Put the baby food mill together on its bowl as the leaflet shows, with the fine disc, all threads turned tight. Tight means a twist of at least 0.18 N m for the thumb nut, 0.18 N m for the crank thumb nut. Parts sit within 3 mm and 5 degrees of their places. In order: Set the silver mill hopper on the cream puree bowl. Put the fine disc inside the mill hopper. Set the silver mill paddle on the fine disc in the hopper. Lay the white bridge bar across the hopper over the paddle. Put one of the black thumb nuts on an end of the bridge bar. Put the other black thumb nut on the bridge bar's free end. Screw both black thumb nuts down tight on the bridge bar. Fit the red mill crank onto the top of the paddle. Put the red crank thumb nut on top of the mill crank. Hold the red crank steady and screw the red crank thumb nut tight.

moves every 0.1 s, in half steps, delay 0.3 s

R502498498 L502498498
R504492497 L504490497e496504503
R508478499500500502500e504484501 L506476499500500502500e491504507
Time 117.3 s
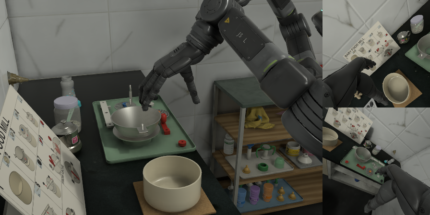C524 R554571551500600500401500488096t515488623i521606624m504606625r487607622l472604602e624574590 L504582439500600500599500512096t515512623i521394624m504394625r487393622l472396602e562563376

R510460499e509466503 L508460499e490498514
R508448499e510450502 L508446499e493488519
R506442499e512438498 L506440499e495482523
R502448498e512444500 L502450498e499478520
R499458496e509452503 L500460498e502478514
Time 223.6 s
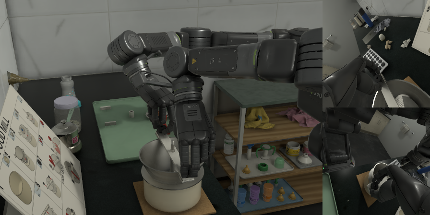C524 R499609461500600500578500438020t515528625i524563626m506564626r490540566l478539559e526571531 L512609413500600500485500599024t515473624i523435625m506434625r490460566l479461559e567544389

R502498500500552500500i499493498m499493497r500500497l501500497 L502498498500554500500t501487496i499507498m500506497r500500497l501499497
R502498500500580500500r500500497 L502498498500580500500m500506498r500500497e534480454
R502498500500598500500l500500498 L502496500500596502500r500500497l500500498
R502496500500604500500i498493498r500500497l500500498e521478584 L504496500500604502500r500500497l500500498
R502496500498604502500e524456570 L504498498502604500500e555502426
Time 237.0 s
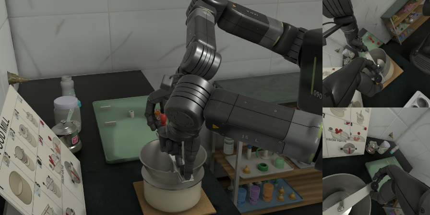C524 R499610460500600500418500557033t515523624i524570625m506571626r490541558l478540553e532543520 L512609413500600499521499402032t515477624i524430625m506430624r490460559l478460554e581570360

R500498502498416500500e505514578 L502498504500414500500r500500502
R500498502498418500500l500500503 L502498504500416500500m500499500r500500502
R500498504498416500500r500499502 L500496502500416502500r500500502l500500501e498452514
R502498502498418500500 L500498502500418500500
R500498502498420500500 L500496502500418500500
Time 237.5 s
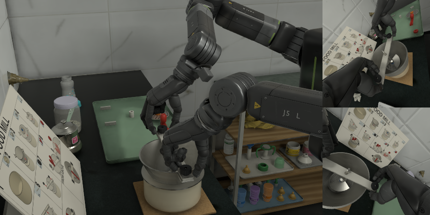C524 R499610460500600501403501477033t515522624i524571625m506571626r490541564l478539558e533544541 L512609413501600499587499451034t515478624i524429625m507429625r490460564l479461559e593559352

R500498502500420500500e500532532 L502498502500418500500e464470538
R500498502500420500500 L502498500500418500500
R500498500498420500500e488560508 L502498500500418500500
R500498500498416500500e480586494 L502498500500416500500
R500500502500410500500e476598472 L502498502500408498500
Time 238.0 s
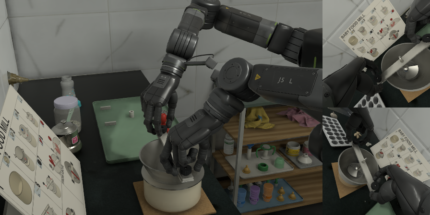C524 R499610461500600501444501417033t515522624i524571625m506571626r490540566l478539559e534551555 L512609413500600500597500523034t515478624i524429625m507428625r490460566l479461559e589549358

R502500502500402500500 L502498502500402498500
R502500500500396500500 L502500502500396498500e443498578
R502496498500396500500 L504500500500396498500e449494582
R504498498500412500500 L504500500500412498500e462490572
R504498498500434500500 L504498502500434498500
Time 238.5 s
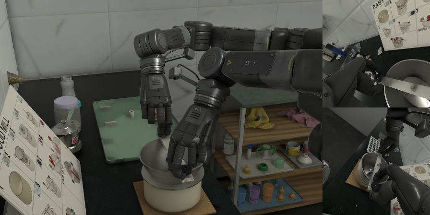C524 R499610461500600500513500401033t515522624i524571625m506571626r490540566l478539559e529570551 L511609413500600501558500582034t515478624i524429625m507428625r490460566l479461559e576545373

R504496500502454502500e496490446 L504496502500454498500
R504496500502468502500 L504498500500470498500
L504498500500484500500
hold
hold
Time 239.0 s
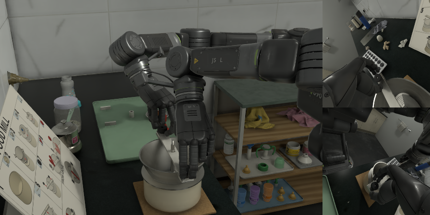C524 R499609461500600500576499436033t515522624i524571625m506571626r490540566l478539559e526572533 L511609413500600500488500599034t515478624i524429625m507428625r490460566l479461559e567544389

hold
hold
L502498498
L502500496
R502498500500498500500
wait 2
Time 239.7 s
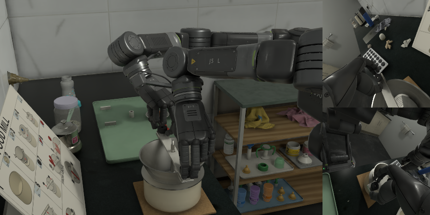C524 R499610461500600500579500438033t515522624i524571625m506571626r490540566l478539559e526571531 L512609413500600500484500599034t515478624i524429625m507428625r490460566l479461559e567545390

R502498500500502500500t500503500i500496500m500496500 L502498500500502500500t500496500i500503500m500504500
R502498498500504500500t500505500i500495500m500494500 L502498500500504500500t500495500i500508500m500509500
Ri500495500 Lt500495500i500509500m500505500
Rt500504500i500495500m500494500 Lt500495500i500505500m500506500
Rt500504500i500495500 Lt500496500i500503500
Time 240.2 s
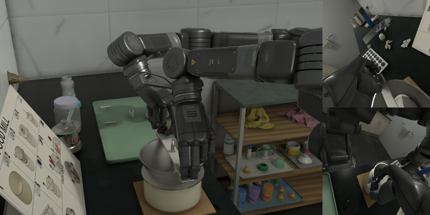C524 R499610461500600500579500438030t515524624i524569625m506569626r490540566l478539559e526571530 L512610413500600500485500599030t515476624i524430625m507430625r490460566l479461559e567545389

Rt500501500 Lt500499500i500501500m500501500
Rt500504499i499498499m500498499 Lt501494498i499504499m500502498r500500499l500500499
R502498500500506502500t501510497i499497498m500496497r500500497l501500498 L502498500500504500500t501489497i499506498m499505497r500500497l501500497
R502498502500528502500t501514496i499495498m500494497 L502498500500526500500t501487496i499507498m499506497
R502496502500552500500r500500497l501501497e504498556 L502496500500552500500r500500497l501499497
R504496500500578500500i499493499m500493498r500500497 L502496500500578500500t501487496i499508498m500506498r500500497l501499497
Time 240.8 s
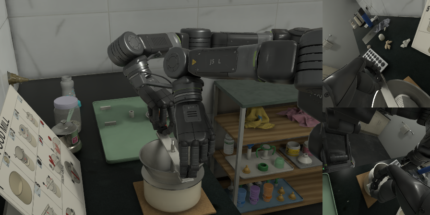C524 R499610460500600500578500438020t515527625i524563626m506563626r490540566l478539559e526571530 L512610413500600500485500599021t515472625i524437626m507436626r490460565l479461559e567545389

R504496500500598500500l500500498e517486590 L502496498500596500500e544486438
R504496500498604500500t502512497r500500497l500500498 L504496498500604502500t500488497r500500497l500500498
R502496500498604500500r500500497l500500498e522460568 L504498500500604502500e555500426
R502498498498596500500 L504496500500596500500r500499497l500500498
R502498498500588502500t503512497r500501497l500501498e516446524 L502496498502586500500
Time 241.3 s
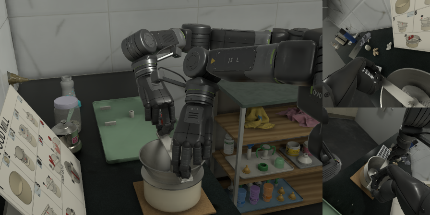C524 R499610461500600501535501406018t514529624i524563625m507563625r490540561l479540556e528570546 L511610413501600500538500592018t516470624i524437625m506437625r490460561l479460555e573542380

R502498500500584500500 L500498498502582500500
R502496500500584500500e508444490 L502498498502584502500r499499499l500499499e548526448
R504498500500582500500r499501499l500501498 L502498500502582502500
R504498500500582500500e500456464 L502496500502582500500
R502498500500582500500 L502496500500580500500t499487496r500498499l500499499
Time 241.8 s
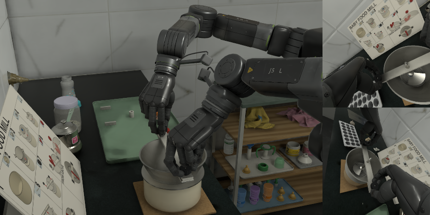C524 R499610461500600501452501412018t515529624i524562626m507562625r491541557l479541552e533558557 L512610413501600500595499532018t516471624i524438625m506437625r491459557l479460552e586545362

R502498498500582500500r500502499 L500496500502578502500
R502498498500582500500 L500496500502580500500
R502498500500580500500e493478426 L500496500500580500500e486572490
R502498500502584500500 L502498500500584500500e470590502
R502498500502592500500 L502500500500592500500
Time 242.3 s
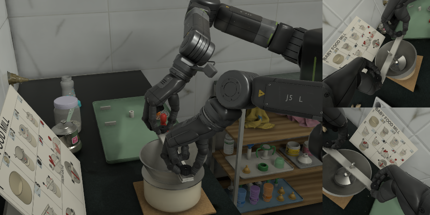C524 R499610461501600500408500461018t515529624i524562626m507562625r490542556l478542551e532548547 L512610413500600499594499466018t515470624i524438625m506437625r490458556l478459551e594553353

R502498500500600498500 L502498500500600500500
R504498502500606498500e501506406 L502496502500604502500
R504498502502602498500 L502496502500602502500
R504498500502586498500e506514430 L502496502500586500500
R504498500500564498500e510502446 L502498502500566500500e450490554
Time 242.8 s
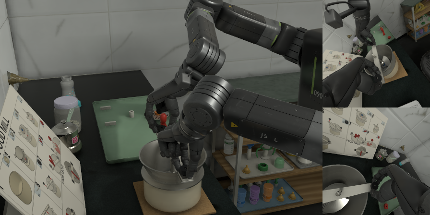C524 R499610460500600500407500537018t515529624i524562626m507562625r490543556l478542550e531546526 L512610413501600500542499409018t514470624i524438626m506437625r490457556l478458551e585570356

R504498502500544500500 L502496504498544500500
R504498500500530500500e510494474 L502496502498528500500
R504498500 L502496502498514500500
hold
hold
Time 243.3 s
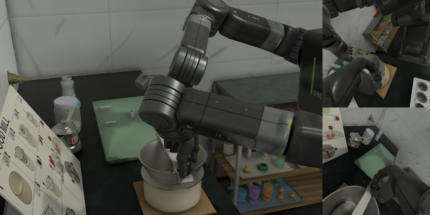C524 R499610460500600500458500591018t514529624i524562626m507562625r490543556l478542550e532547510 L512610413500600501469501405018t514470624i524438626m506437625r490457556l478458551e572570369

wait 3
L502496504t501487496m500505498
hold
hold
R502498502500504500500t503511497i499494498m499494498 L502496504500502500500t501488497m500504499
Rt501505499i499497499m500497499 L502496504500504500500t500495499i499503499m500502499
Rt500499500i500501500m501500500 Lt499500500i500499500m500499500
